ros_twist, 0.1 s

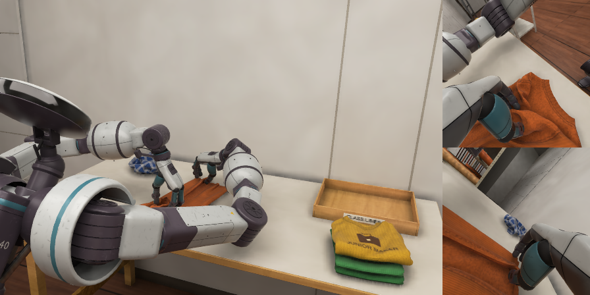R 980 -36 834, 24 32 -92, 18 91 37, 30, tips 21 33 153, 30 84 155, 6 83 154. L 652 -36 845, 1 34 -94, 0 94 34, 31, tips 21 -32 153, 30 -84 154, 6 -84 154. Base. Camera -501 -771 1487, 87 38 -30, 41 -91 3

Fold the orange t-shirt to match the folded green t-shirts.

right_twist: {linear: {x: -0.008, y: -0.041, z: 0.000}, angular: {x: 0.00, y: 0.00, z: 0.00}}
right_gripper: {position: 0.030}
right_thumb: {thumb_x: 0.000, thumb_y: 0.000, thumb_z: 0.000}
right_index: {index_x: 0.000, index_y: 0.000, index_z: 0.000}
right_middle: {middle_x: 0.000, middle_y: 0.000, middle_z: 0.000}
left_twist: {linear: {x: -0.008, y: -0.061, z: 0.000}, angular: {x: 0.00, y: 0.00, z: 0.00}}
left_gripper: {position: 0.031}
left_thumb: {thumb_x: 0.000, thumb_y: 0.000, thumb_z: 0.000}
left_index: {index_x: 0.000, index_y: 0.000, index_z: 0.000}
left_middle: {middle_x: 0.000, middle_y: 0.000, middle_z: 0.000}
cmd_vel: {linear: {x: 0.000, y: 0.000}, angular: {z: 0.00}}
